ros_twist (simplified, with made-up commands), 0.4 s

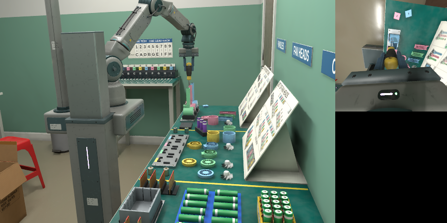R 579 -293 1062, 1 0 -100, 19 -98 0, 31. Base. Camera -1285 -548 1285, 95 20 -24, 20 -98 -4

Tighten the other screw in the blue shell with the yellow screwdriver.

twist: {linear: {x: -0.004, y: 0.005, z: -0.002}, angular: {x: 0.00, y: 0.00, z: 2.04}}
gripper: {position: 0.000}
cmd_vel: {linear: {x: 0.000, y: 0.000}, angular: {z: 0.000}}
